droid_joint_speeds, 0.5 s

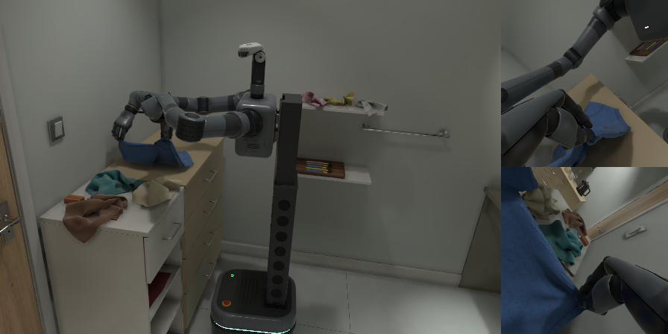R joints 68 34 -47 77 79 -62 -42, 710 -10 1094, 34 -1 -94, 12 99 4, 0, tips 14 40 124, 23 44 122, 6 51 125, -13 48 121. L joints 74 78 -60 124 129 -53 -40, 454 54 1141, -1 -18 -98, 8 98 -18, 0, tips 16 -38 124, 24 -53 125, 6 -52 126, -13 -47 121. Torso joints 723. Base. Camera -64 1776 1735, 7 -92 -38, -99 -9 5

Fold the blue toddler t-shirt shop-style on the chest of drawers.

[0.03, -0.25, -0.16, -0.22, -0.17, 0.13, 0.04, 1.00, 0.000, 0.000, 0.000, 0.000, 0.000, 0.000, 0.000, 0.000, 0.000, 0.000, 0.000, 0.000, -0.27, 0.18, -0.03, -0.06, 0.18, 0.04, -0.49, 1.00, 0.000, 0.000, 0.000, 0.000, 0.000, 0.000, 0.000, 0.000, 0.000, 0.000, 0.000, 0.000, -0.002, 0.000, 0.000, 0.000]
